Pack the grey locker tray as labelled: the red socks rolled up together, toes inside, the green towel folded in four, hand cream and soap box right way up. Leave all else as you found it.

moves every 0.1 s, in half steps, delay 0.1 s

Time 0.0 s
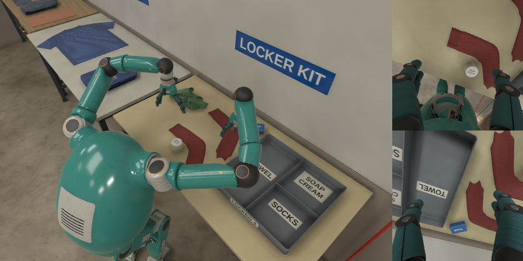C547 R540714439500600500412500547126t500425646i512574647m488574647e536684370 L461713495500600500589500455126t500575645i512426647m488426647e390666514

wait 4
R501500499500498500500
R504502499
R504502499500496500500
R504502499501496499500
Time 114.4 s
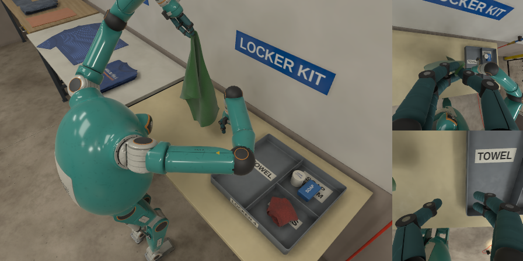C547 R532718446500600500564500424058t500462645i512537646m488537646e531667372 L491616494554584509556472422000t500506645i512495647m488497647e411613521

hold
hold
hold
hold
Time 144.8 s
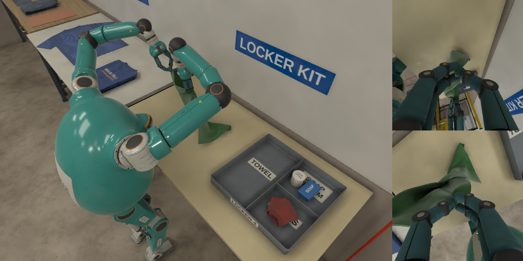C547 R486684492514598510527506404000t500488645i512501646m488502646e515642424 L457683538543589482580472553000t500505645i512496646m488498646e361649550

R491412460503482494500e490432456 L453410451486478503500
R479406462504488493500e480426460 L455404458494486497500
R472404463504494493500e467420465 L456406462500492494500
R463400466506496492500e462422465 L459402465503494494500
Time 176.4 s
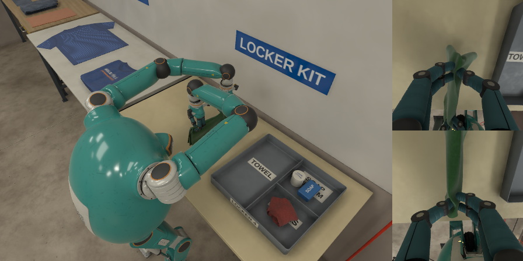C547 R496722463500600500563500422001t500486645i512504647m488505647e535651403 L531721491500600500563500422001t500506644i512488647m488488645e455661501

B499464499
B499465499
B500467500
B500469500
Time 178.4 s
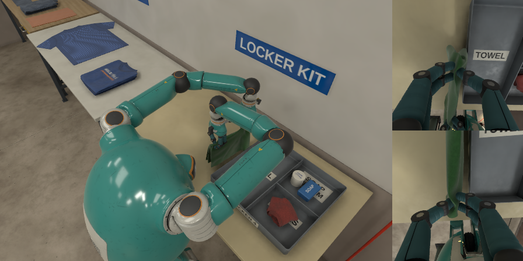C547 R517722436500600500562500422001t500486645i512504647m488505647e558651375 L552721464500600500563500422001t500506644i512488647m488488645e478661473

hold
hold
hold
hold
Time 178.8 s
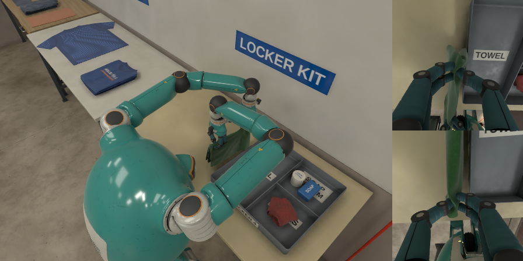C547 R517722436500600500562500422001t500486645i512504647m488505647e558651375 L552721464500600500563500422001t500506644i512488647m488488645e478661473

hold
hold
hold
hold
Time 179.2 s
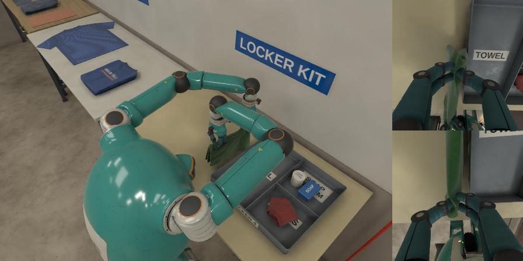C547 R517722436500600500562500422001t500486645i512504647m488505647e558651375 L552721464500600500563500422001t500506644i512488647m488488645e478661473

hold
hold
hold
hold
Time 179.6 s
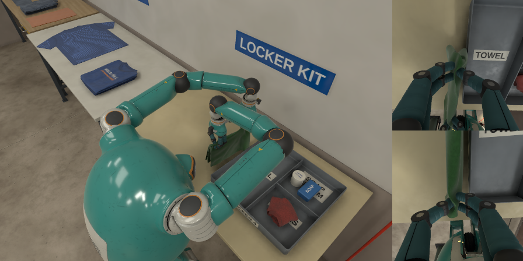C547 R517722436500600500562500422001t500486645i512504647m488505647e558651375 L552721464500600500563500422001t500506644i512488647m488488645e478661473

hold
hold
hold
R511518483 L510518484501500499500
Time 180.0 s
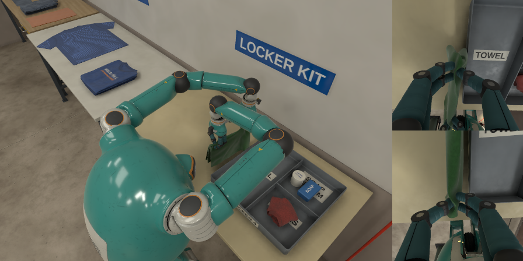C547 R517722436500600500562500422001t500486645i512504647m488505647e558651375 L552721464500600500563500422001t500506644i512488647m488488645e478661473

R523536463500498500500 L521536465501498496500
R535554448500498497500 L531556449500498494500
R539562441500498497500 L535562442500498494500
R537564443 L535564445501498493500
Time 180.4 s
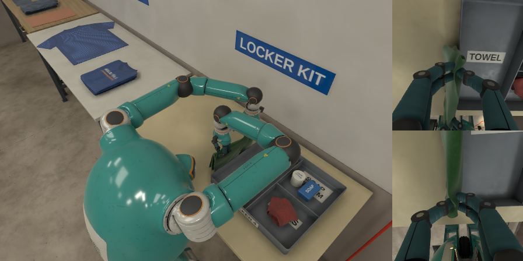C547 R522731428501600500563499423001t500486645i512504647m488505647e562654369 L557730456503600501563499423001t500506644i512488647m488488645e481664470

R534560452500498497500 L532560453503498492500
R532558459 L530558459501498493500
R531558463 L530558462501500493500
R531554463499500499500 L530554462503500492500
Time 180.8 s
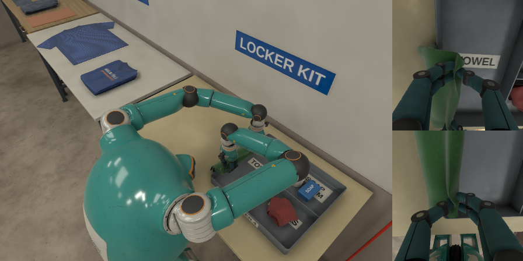C547 R530744418502600500564498424001t500486645i512505647m488505647e568660360 L564743446508600502564497424001t500506644i512488647m488488645e487672462

R531546463500500497500 L530546462503500492500
R531538463500500497500 L530538462501500490500
R532532462500500497500e513506467 L530532462501500490500
R531524463500500497500 L531524463503500492500
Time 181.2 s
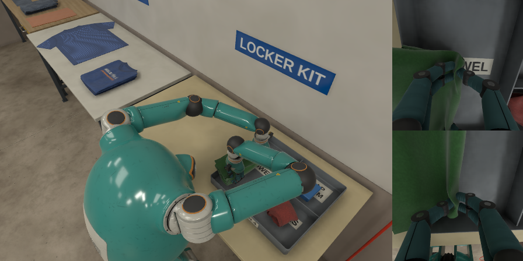C547 R536753410504600500564497424001t500486645i512505647m488505647e572666353 L571753438514599504564494423001t500506644i512488647m488488645e491678454

R528516466500500497500 L530516465503500492500
R528510466500502497500 L527508467503500492500
R527506467500502497500 L525506469503500492500
R525504469499500499500 L525504469501500493500
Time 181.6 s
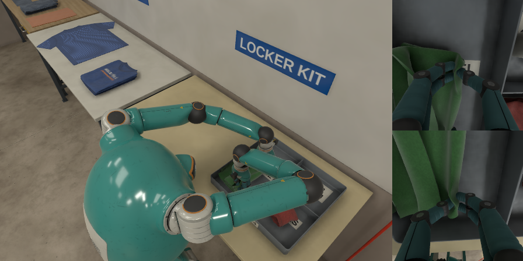C547 R543757402506600500564496423001t500486645i512505647m488505647e574666346 L577756431519598506564492423001t500506644i512488647m488488645e495681446

R523504472499498499500 L523504472501500493500
R514502483 L514502483
hold
hold
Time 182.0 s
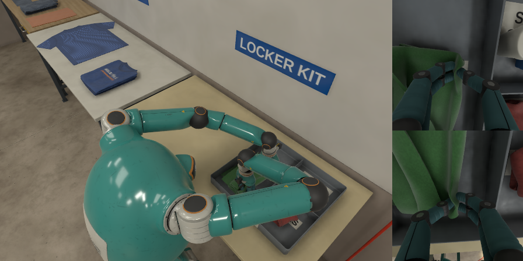C547 R547757397507600500564495424001t500486645i512505647m488505647e576665339 L581756426523597507563490423001t500506644i512488647m488488645e497682440

hold
hold
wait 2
R501500501
hold
